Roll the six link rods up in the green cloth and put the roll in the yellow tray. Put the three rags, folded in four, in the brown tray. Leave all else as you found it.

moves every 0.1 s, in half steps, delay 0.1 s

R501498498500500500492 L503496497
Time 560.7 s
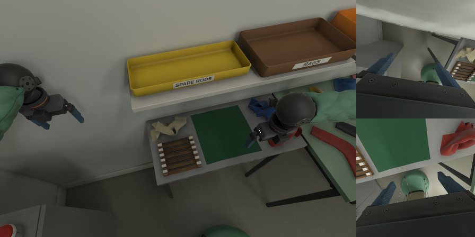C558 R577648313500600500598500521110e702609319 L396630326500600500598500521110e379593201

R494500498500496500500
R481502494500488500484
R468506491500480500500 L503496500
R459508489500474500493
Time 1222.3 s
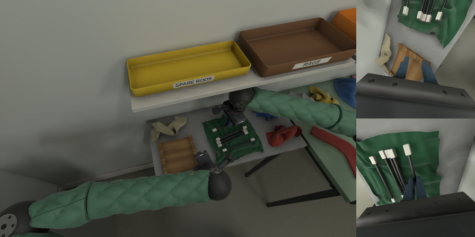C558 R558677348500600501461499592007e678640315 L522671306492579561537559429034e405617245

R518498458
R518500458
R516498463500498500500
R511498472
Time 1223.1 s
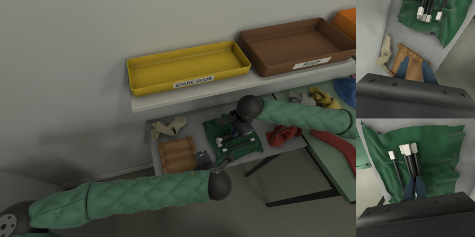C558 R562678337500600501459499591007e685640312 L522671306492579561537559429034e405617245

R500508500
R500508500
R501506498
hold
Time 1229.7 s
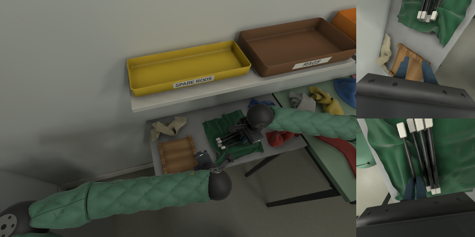C558 R573682331503600501465500594007e694642308 L522671306492579561537559429034e405617245

R495490506501498498500
R495492506501498498500
R493492505501496498500
R495494506
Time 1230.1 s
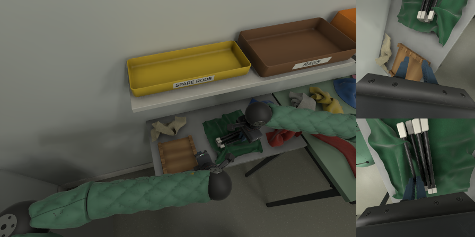C558 R572681333504600502463500593007e693641309 L522671306492579561537559429034e405617245

R496494505500498500500
R497494503
hold
hold
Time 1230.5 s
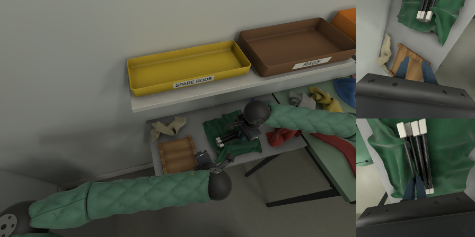C558 R571680334504600502463500593007e692641309 L522671306492579561537559429034e405617245

hold
hold
R499498502500498500500
R497498503500496500500
R496498505501496498500
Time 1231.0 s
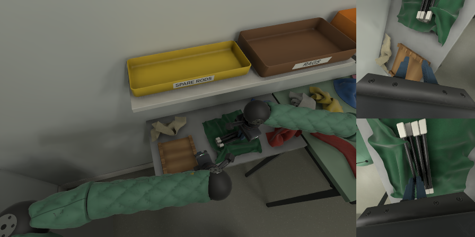C558 R571680334504600502462500593007e691641309 L522671306492579561537559429034e405617245

R498498506501496498500
R496496507500496500500
R496496507500496500500
R496498505
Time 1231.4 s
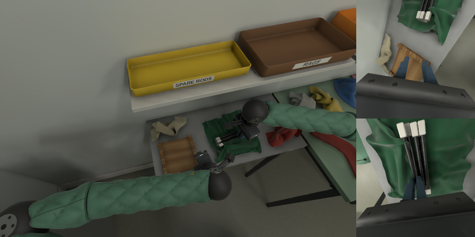C558 R571681335505600502459500591007e690641310 L522671306492579561537559429034e405617245

R497498503500498500500
R499498502500498500500
hold
hold
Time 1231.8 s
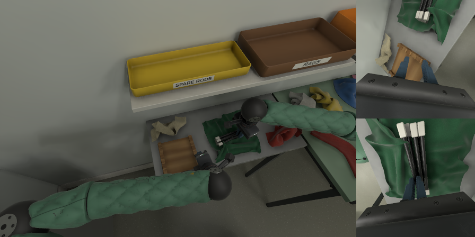C558 R570681337505600502458500591007e690641310 L522671306492579561537559429034e405617245

R500496497
hold
hold
hold
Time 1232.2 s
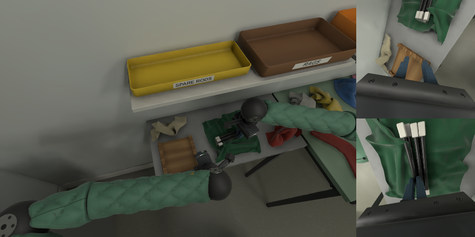C558 R570681337505600502457500591007e690641310 L522671306492579561537559429034e405617245

R500498500501502498500
Re495496503
R498496499501502498500
R498496499501502498500
R498498499501502498503
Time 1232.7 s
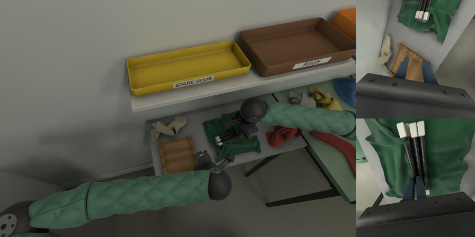C558 R570681337506600503459500591007e689639311 L522671306492579561537559429034e405617245

hold
R501496498500500500507
hold
hold
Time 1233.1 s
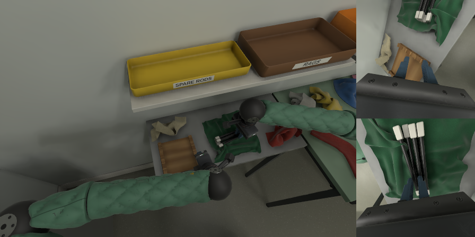C558 R570681337507600503459500591014e689639311 L522671306492579561537559429034e405617245

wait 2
R501494498
R501488498
R501484498500500503500
R500482497
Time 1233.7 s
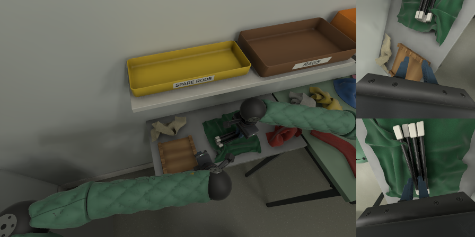C558 R570679337507600503459500591014e689639311 L522671306492579561537559429034e405617245

R500480497499500502500
R500480497499500502505
R504480493499500504500
R510478485499500504507
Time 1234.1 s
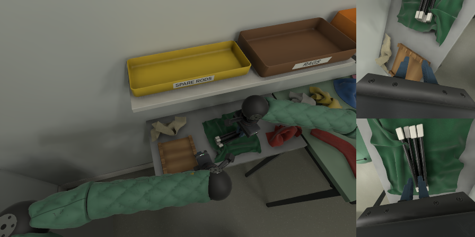C558 R570676337505600503459500591019e690638310 L522671306492579561537559429034e405617245

R518478479498500506500
R522478474498500506506
R521480473
R517482478497500503500
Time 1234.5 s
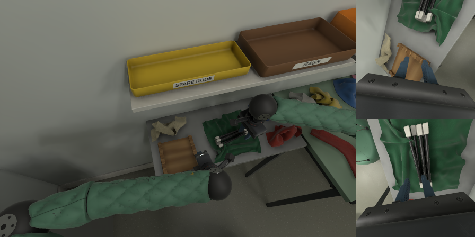C558 R573672332501600501459499591030e695637308 L522671306492579561537559429034e405617245

R509490487
hold
hold
hold
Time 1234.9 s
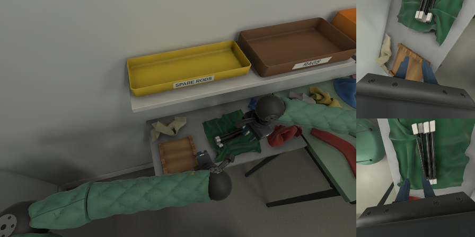C558 R575671330500600500459500591030e697637307 L522671307492579561537559429034e405617245

R503498497500494500500 L504498498497506503500
R505498497500488500500 L506498500492512506500
R508498494500484500500 L508498499489516509500
R508500494500482500500 L510498501489518509500
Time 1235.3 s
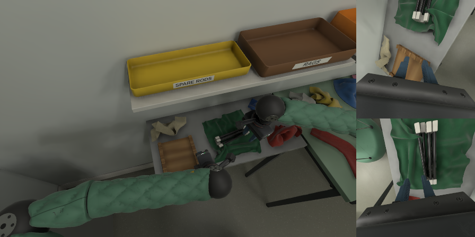C558 R576671330500600500454500589030e697637307 L523671307493581559532558425034e405616245

R509500492500480500500 L510500501487520509500
R511500494500478500500 L509500502485522511500
R512500492502478501500 L511498502484524513500
R512500492502476501500 L513498500484524513500
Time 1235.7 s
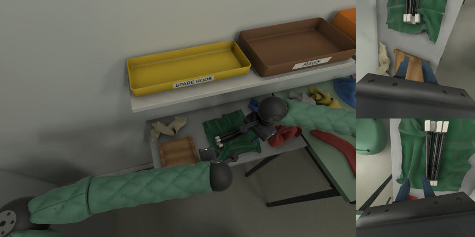C558 R578671329499600500440500580030e700637305 L525671307495586550513551415034e407613247

R512500492501476498500 L513498500483526514500
R511500491501474498500e505500497 L511500502483528514500
R511500491500474500500e510498495 L510500504483528514500
R512500492500474500500 L511498502482526511500
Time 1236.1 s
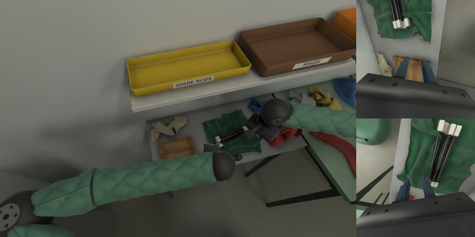C558 R580672327500600501426499568030e702637304 L527672308495591540491540409034e411609251

R512500492500474500500 L511498502482528511500e518488519
R511500491500474500500 L510498501484528513500e520486520
R511500491500474500500 L510498501485528511500e518492519
R509500492500474500500 L510498501487528509500e515496516
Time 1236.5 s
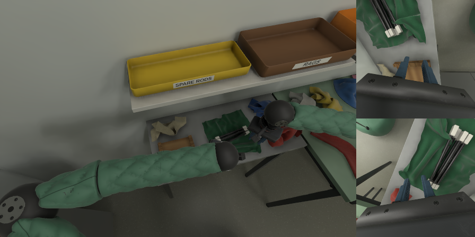C558 R583673326500600500415499553030e705637302 L530672309494595530470527409034e414606254

R509500492500474500500 L509498502486528507500
R509500492500476500500 L510498501486528507500
R508500494500476500500 L508500499489528504500
R508498494500476500500 L508498499492528503500
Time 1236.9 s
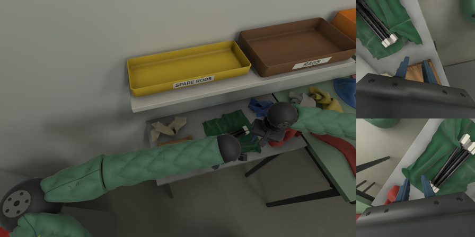C558 R585673325499600500408499539030e707637301 L532672309494597523453518414034e416605256

R507498492501476498500 L507500501490530502500
R508498491501474498500 L508500499489532504500
R508500491500474500500 L507502501489534504500
R507500492500474500500 L508500499490534502500e509506511
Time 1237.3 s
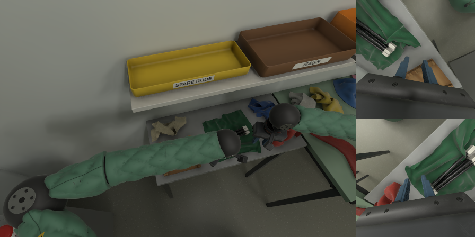C558 R587674324500600501402500519030e709637299 L534673310497599516432510427034e418606258

R507500492500472500500 L508500499489536501500
R507498492500472500500 L508500499489536501500
R509498492500474500500 L507502501492534501500
R507498492500476500503 L507502501492532501500
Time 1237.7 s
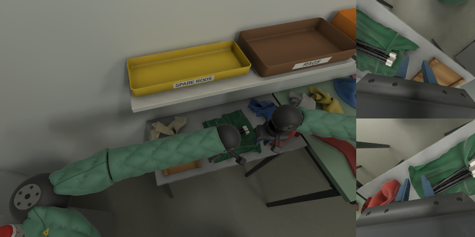C558 R588674323499600500400499501030e710638298 L536673310499600509417504444034e419606259

R507498492500478500500 L506502500492530501500
R505498494501478498500 L504502498492528501500e509510511
R505498494501480498500 L504500498492526501500
R502498494500482500500 L504500498494524500500
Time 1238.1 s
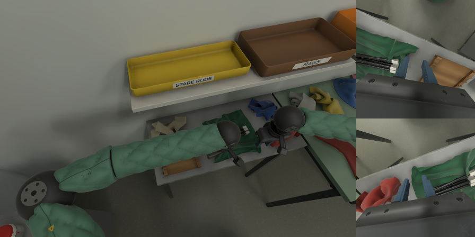C558 R590674322500600501401500484033e712638297 L537674311499600503406500465034e421608261

R502498494500486500500 L504500498494520500500
R503496497500490500500 L503500500497514500500
R501496498500494500500 L501498498
L500498497500502500500
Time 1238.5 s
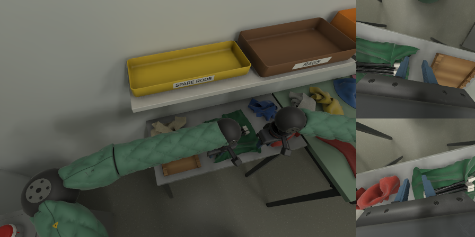C558 R591674321500600500403500476033e713638296 L538675311499600500403499475034e422609263

hold
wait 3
R497496497
hold
hold
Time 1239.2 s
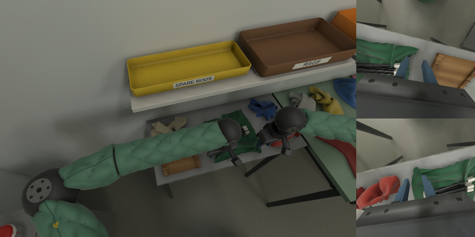C558 R591674321500600500403500475033e713638296 L538675311499600500403499475034e422609263

hold
R498498496 L500498497500508500500
R498500496 L500500497500516500500
R500502494500502500500 L500502497500522500500
R500502494 L500502497500524500500e506504505
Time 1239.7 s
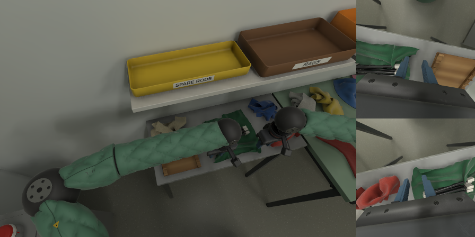C558 R591675321500600500403500476033e713638296 L538675311499600500402499482034e422609263

R498502493500502500500 L501502496500528500500
R498502493500502500500 L503502497500530500500
R498502493 L503504497500532500500
R498504493500502500500e499500502 L503504497500534500500
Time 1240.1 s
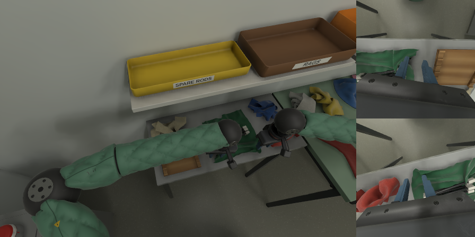C558 R591676320499600500403499477033e713639296 L538676310499600500400499502034e423610263

R498504493501504498500 L501504496500536500500
R499504492 L501504496500538500500
R499504492500502500500 L501504496500536500500
R498504493500502500500 L503504497498534499500e502510504
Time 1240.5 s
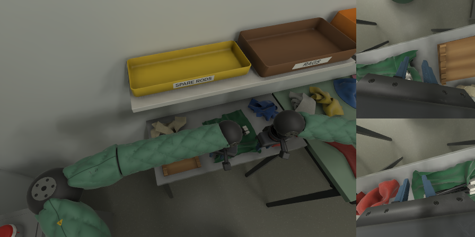C558 R591677319500600501402500479033e713638296 L539678310499600500404499529034e423612264

R498504493500504500500 L503504497498534499500
R498504493500502500497 L503506497500534500500
R500504494500502500500 L501506496500532500500
R498504496 L501506496500528500500
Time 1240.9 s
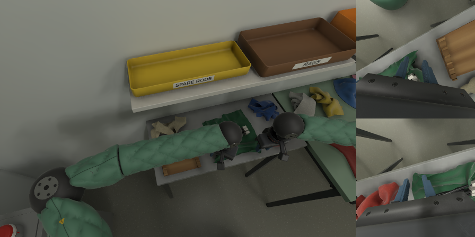C558 R591679318500600500402500481030e713639296 L540679310499600500414499551034e423613264

R498506496500502500500 L500504497501526498500
R498506496 L501506498501522498500
R498506496 L501506498500518500500e502506504
R498506496 L500506497500514500500
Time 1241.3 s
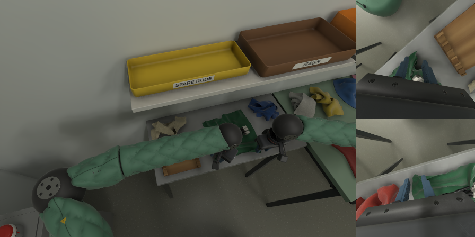C558 R590681317500600500402500482030e713640296 L540681310500600500424500565034e423614265

R500506497 L500506497500510500500
R500508497 L500508497500508500500
R498508499 L500510497500506500500
R498510499 L500510497500506500500
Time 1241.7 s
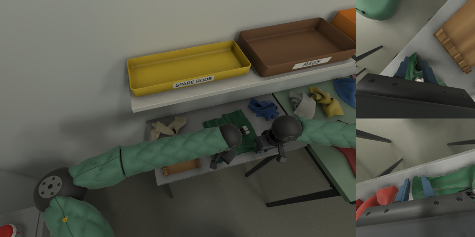C558 R590682317500600500402500482030e714640295 L540683309499600500429500570034e424614265

R498510499 L500510497500506500500
R500508497 L500510497
R500506497 L500508497500502500500
R498504499 L498504499500502500500
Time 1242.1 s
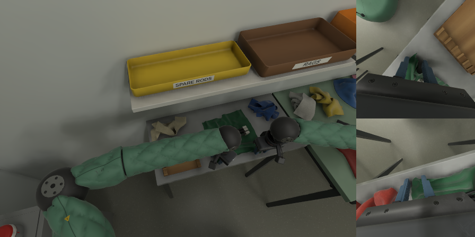C558 R591685317500600500402500482030e714642295 L540686309499600500432500573034e424616265

R498502499 L498500499
hold
hold
hold
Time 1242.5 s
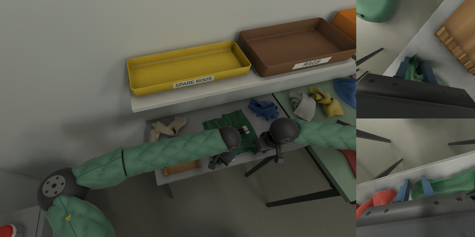C558 R591686317500600500402500482030e714642295 L540686309499600500432500574034e424616265

R498498499 L498500499
R498500499 L498502499
R498502499
R498502499 L500502497
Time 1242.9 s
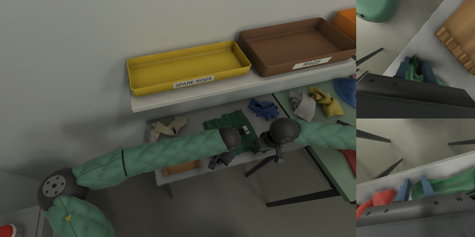C558 R590686317500600500402500482030e714642295 L540687309499600500432500574034e424617265

hold
hold
L498502499500500500494
hold
